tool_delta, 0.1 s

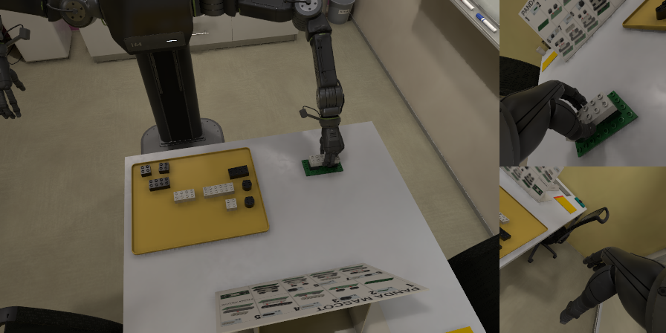R -595 651 670, 0 100 0, 20 0 -98, 81, tips 13 -10 103, 18 89 104, 3 90 105, -11 90 102, -24 88 86. L 255 913 685, 1 100 -1, -18 1 98, 27, tips 13 -19 104, 20 -58 105, 6 -59 105, -9 -35 47, -18 -35 43. Base. Camera 1709, 1 81 58, 100 -1 0

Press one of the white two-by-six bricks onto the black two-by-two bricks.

R500501500500500500500t500500500i500500500r500500500 L500500506500500500484t503470489i498515496m499513495r500499500l500500500 B500500500
